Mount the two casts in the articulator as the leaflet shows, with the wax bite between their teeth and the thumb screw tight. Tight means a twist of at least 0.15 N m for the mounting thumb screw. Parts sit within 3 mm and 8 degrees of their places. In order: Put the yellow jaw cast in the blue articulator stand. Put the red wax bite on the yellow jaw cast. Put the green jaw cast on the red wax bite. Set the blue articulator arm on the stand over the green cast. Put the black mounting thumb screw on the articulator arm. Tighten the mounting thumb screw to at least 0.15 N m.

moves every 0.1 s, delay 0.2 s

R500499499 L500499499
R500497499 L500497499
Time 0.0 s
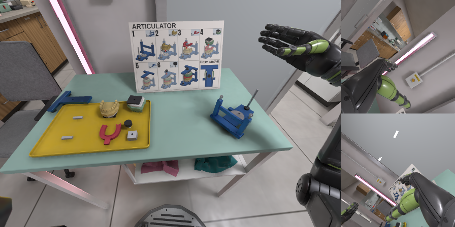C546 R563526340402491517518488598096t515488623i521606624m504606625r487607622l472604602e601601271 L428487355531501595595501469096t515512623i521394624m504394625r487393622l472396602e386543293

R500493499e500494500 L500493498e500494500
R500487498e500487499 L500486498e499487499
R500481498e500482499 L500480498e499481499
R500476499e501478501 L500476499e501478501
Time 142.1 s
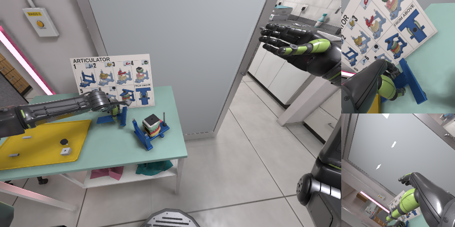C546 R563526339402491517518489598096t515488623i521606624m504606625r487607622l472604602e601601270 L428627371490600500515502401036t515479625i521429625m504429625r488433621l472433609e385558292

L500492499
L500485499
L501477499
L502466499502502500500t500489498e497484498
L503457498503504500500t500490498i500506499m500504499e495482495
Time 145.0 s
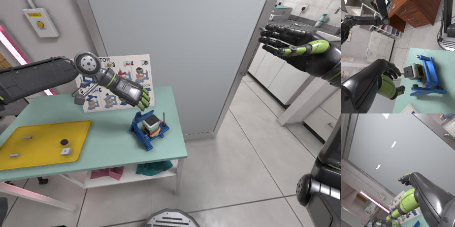C546 R563527339402491517518489598096t515488623i521606624m504606625r487607622l472604602e601602270 L466591350510592538408494540028t515475624i521432625m504431625r488430622l472429609e385544292

hold
hold
Lt500503501i500496501m500499501
Lt500512502i500487502m500492502r500508496l501502499
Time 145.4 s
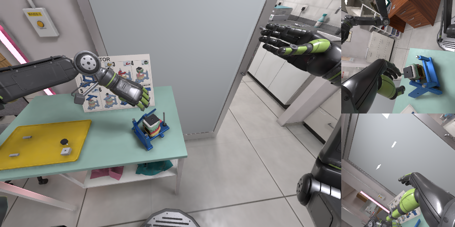C546 R563526339402491517518489598096t515488623i521606624m504606625r487607622l472604602e601601270 L466590350510592538408494539028t515475624i521432625m504431625r488430622l472429609e386543293

Lt500523501i501474501m500479502r501523482l504517493
Lt500527499i502473499m501471500r502530460l507531475
Lt500525497i502477497m502475499r502519454l506528458
Lt500516497m502483498r501505467l502512461
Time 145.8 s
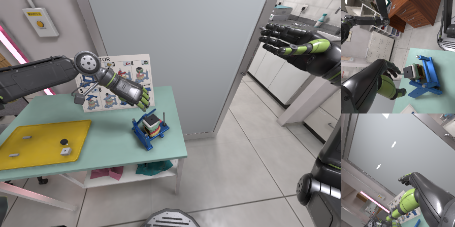C546 R563526339402491517518489598096t515488623i521606624m504606625r487607622l472604602e601601270 L466591350510592538408494539052t515487626i522417627m504422627r488441615l474435607e385543293

Ll500502480
Lm500496499l500499493
Lr500500498l500499497
hold
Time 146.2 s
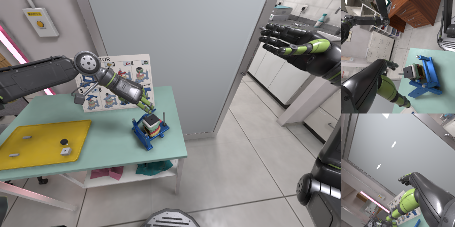C546 R563526339402491517518489598096t515488623i521606624m504606625r487607622l472604602e601601270 L466590350510592538408494539096t515511623i524394624m506395625r490460568l479462563e385543293

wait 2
B500500495
B499500481
B499501463
B498501449
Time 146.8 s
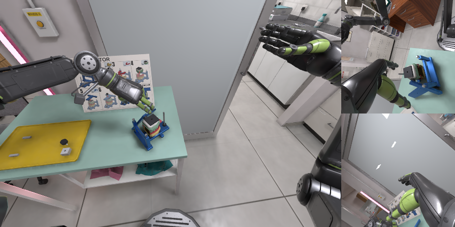C546 R563526339402491517518489598096t515488623i521606624m504606625r487607622l472604602e601601270 L466590350510592538408494539096t515512623i524394624m506394625r490460566l478461560e386543293

B498501444
B498501447
B498501459
B499501478
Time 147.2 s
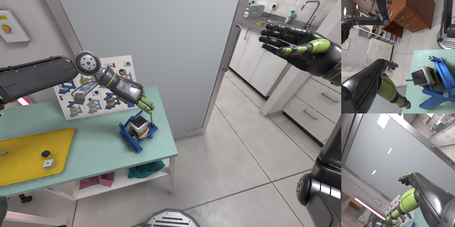C546 R563526339402491517518489598096t515488623i521606624m504606625r487607622l472604602e601601270 L466591350510592538408494539096t515512623i524394624m506394625r490460566l478461560e386543292

hold
hold
hold
hold
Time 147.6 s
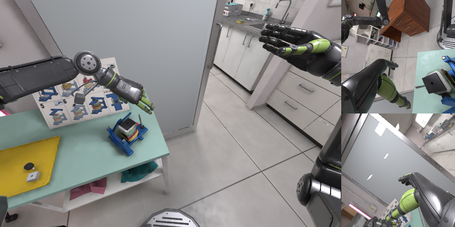C546 R563526339402491517518489598096t515488623i521606624m504606625r487607622l472604602e601601271 L466590350510592538408493539096t515512623i524394624m506394625r490460566l478461560e385543293

hold
hold
hold
hold
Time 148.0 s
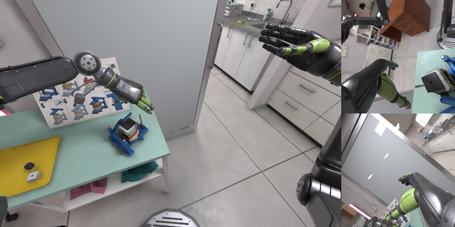C546 R563526339402491517518489598096t515488623i521606624m504606625r487607622l472604602e601601270 L466591350510592538408494539096t515512623i524394624m506394625r490460566l478461560e385543292

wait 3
L500499499501497500500t500494501i500503501m500504500
L499498498502494501500t500483501i500512501m500513500
L497497498503488502500t500484501m500513500
L497497498505483503500t500487500i500511500m500512500
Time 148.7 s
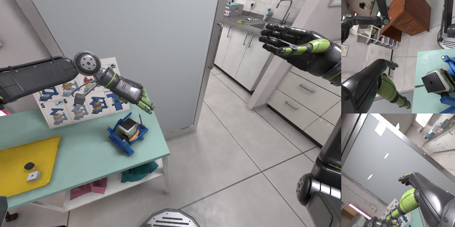C546 R563526339402491517518489598096t515488623i521606624m504606625r487607622l472604602e601601270 L466591350509592539408494538096t515511623i524395624m506395625r490460566l478461560e385543292

L497497497506478504500t500493500i500511500m500512500
L497496497506475504500t500493500i500502500m500502500
L497496498505474503500t500484499i500505500m500505499r500500498l501500498e500486497
L496497498505473503500t500497500i500501500m500501500r500500499l501500500e504486501
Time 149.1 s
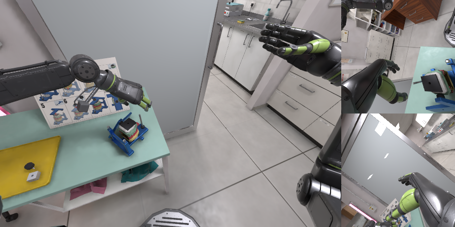C546 R563526339402491517518489598096t515488623i521606624m504606625r487607622l472604602e601601270 L464590350495589546402487513067t515493624i524411626m506411625r490460566l478461560e383540289

L496497499504473503500t500492500i500506500m500507500r500500498l500500499
L496497500503473502500t500507501i500503500m500502501r500500501l500500501
L495497500502472501500
L495497500501472501500
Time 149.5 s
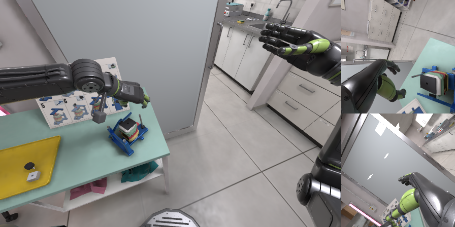C546 R563526339402491517518489598096t515488623i521606624m504606625r487607622l472604602e601601271 L462589350472584546405483473053t515484624i524415626m506416625r490460565l479461559e384535289

L494497501500472501500
L494497501498472500500e520489515
L494497501497472499500e520489514
L493497501497472498500e519493513
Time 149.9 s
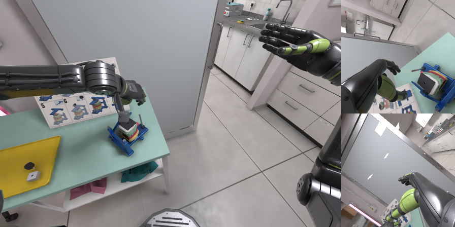C546 R563526339402491517518489598096t515488623i521606624m504606625r487607622l472604602e601601271 L458588350454583532425483437057t515489625i524417626m506417626r490460566l479461560e390532295

L493498501496472498500e515495511
L492499502495473497500e515496510
L492499502495474497500
L491499502494474496500
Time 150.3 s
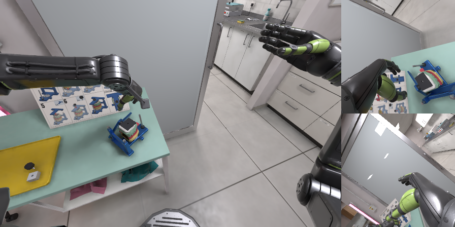C546 R563526339402491517518489598096t515488623i521606624m504606625r487607622l472604602e601601270 L455587350448585506457480412057t515489625i524417626m506417626r490460566l479461560e397528300

L491499502493474496500
L490499502492474495500
L490499501492474494500
L490500501492474494500
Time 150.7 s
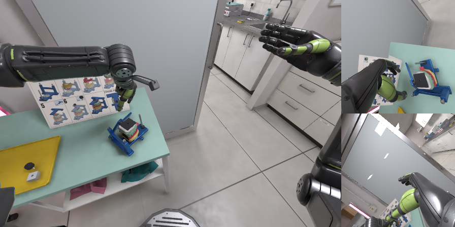C546 R563526339402491517518489598096t515488623i521606624m504606625r487607622l472604602e601601270 L452587350456587479493473404057t515489625i524417626m506417626r490460566l479461560e402528303

L490501501491475494500e504504504
L490501501491475493500e503503503
L489501501491475493500
L489501501491475493500
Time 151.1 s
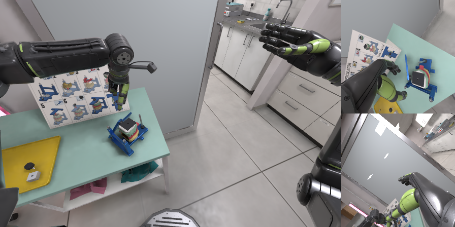C546 R563526339402491517518489598096t515488623i521606624m504606625r487607622l472604602e601601270 L449587350478586455526460412057t515489625i524417626m506417626r490460566l479461560e404530304

L488502500491475492500
L488502499491475492500
L489502499491475492500
L489503498491475492500
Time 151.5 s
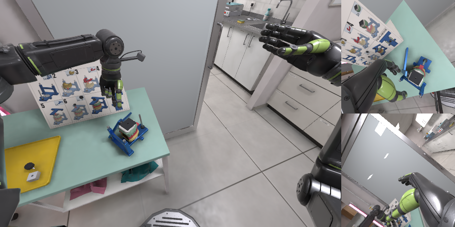C546 R563526339402491517518489598096t515488623i521606624m504606625r487607622l472604602e601601270 L446588350508580440551445434057t515489625i524417626m506417626r490460566l479461560e403533305

L489504498491475492500
L489505498492475493500e492507496
L490507498492475493500
L490510497493475493500
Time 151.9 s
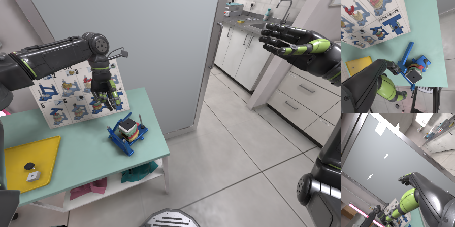C546 R563526339402491517518489598096t515488623i521606624m504606625r487607622l472604602e601601270 L443589350540568439563431464057t515489625i524417626m506417626r490460566l479461560e399538304

L490515497494476493500
L490518498495479494500
L490521500496485496500
L490523502497490498500
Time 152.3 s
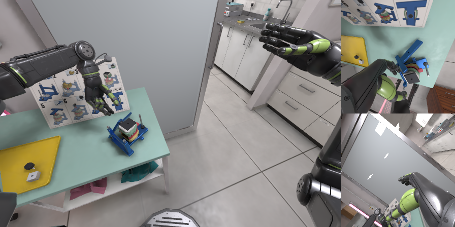C546 R563526339402491517518489598096t515488623i521606624m504606625r487607622l472604602e601601270 L440594350568556452562422496057t515489625i524417626m506417626r490460566l479461560e393543300

L491524504499494499500
L491523505
L491523506
L491523506e508508508
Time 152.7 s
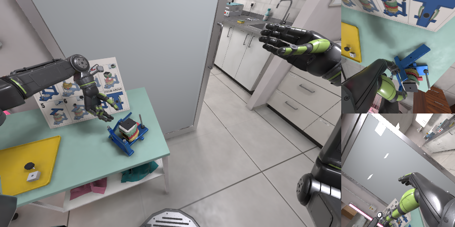C546 R563526339402491517518489598096t515488623i521606624m504606625r487607622l472604602e601601270 L436604352577551462558419510057t515489625i524417626m506417626r490460566l479461560e391548299

L491523506
L491521506
L492520505
L493516504
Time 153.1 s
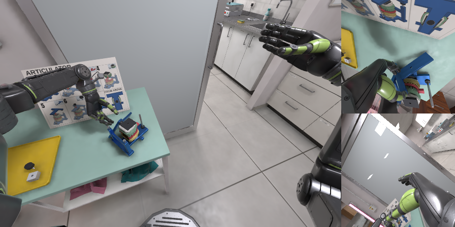C546 R563526339402491517518489598096t515488623i521606624m504606625r487607622l472604602e601601270 L432614356578551463558419510057t515489625i524417626m506417626r490460566l479461560e394552301

L495511503
L497507501
L499503500500500501500
hold
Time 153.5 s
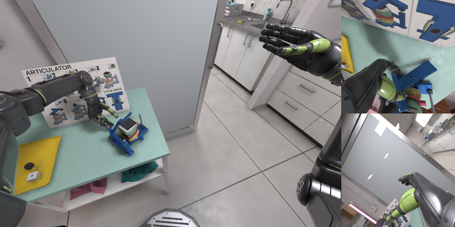C546 R563526339402491517518489598096t515488623i521606624m504606625r487607622l472604602e601601270 L429621358578551463558419510057t515489625i524417626m506417626r490460566l479461560e397557303

hold
hold
hold
hold
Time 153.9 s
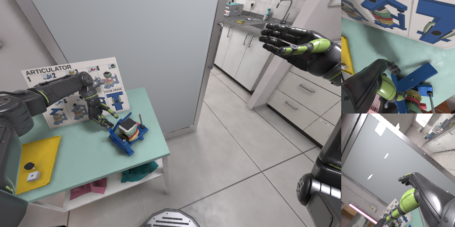C546 R563526339402491517518489598096t515488623i521606624m504606625r487607622l472604602e601601270 L429623358577551462558419510057t515489625i524417626m506417626r490460566l479461560e398557304

hold
L502499499
L503500500500500499500
L506501501
L508502501500500499500
L510502499
L510503498
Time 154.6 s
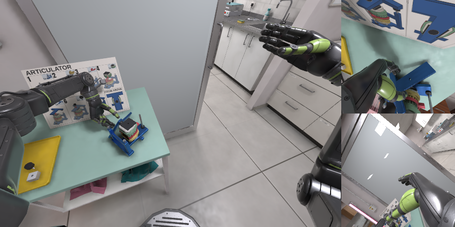C546 R563526339402491517518489598096t515488623i521606624m504606625r487607622l472604602e601601270 L431623359578550462558419510057t515489625i524417626m506417626r490460566l479461560e399558304

L509503496
L507503496
L505502497
L503501497
